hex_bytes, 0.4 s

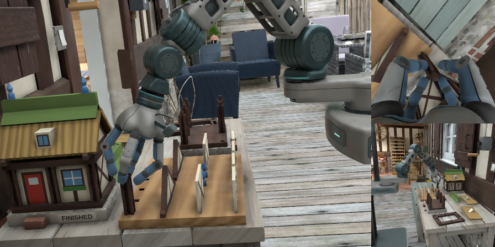R -166 339 906, -41 90 -12, -91 -39 13, 38, tips 0 -29 157, 29 0 158, 0 28 157, -28 0 157. Base. Camera 460, -2 25 97, 100 10 0

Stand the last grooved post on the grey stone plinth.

7F97EE82F800800800D5680087080178A800805800798801868800801800800800
